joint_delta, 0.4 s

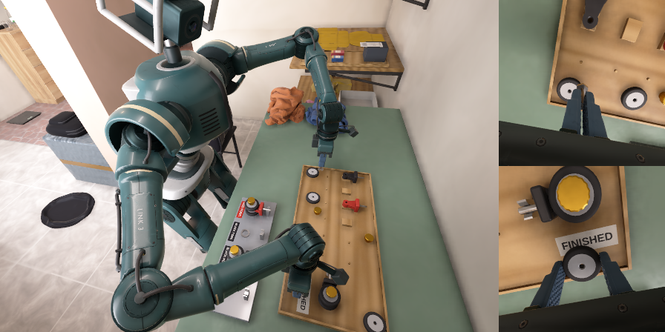R joints 57 60 -73 105 -109 83 -138, 426 -295 47, 0 0 -100, 3 -100 0, 48. L joints 100 32 -120 102 -86 64 -110, 443 136 92, 0 0 -100, 5 -100 0, 5. Torso joints 415. Base. Camera 423 -552 703, -27 68 -68, 95 30 -7

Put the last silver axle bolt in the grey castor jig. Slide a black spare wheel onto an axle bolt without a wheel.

R500640529665549519528488 L518391540564506517663495 B500500500
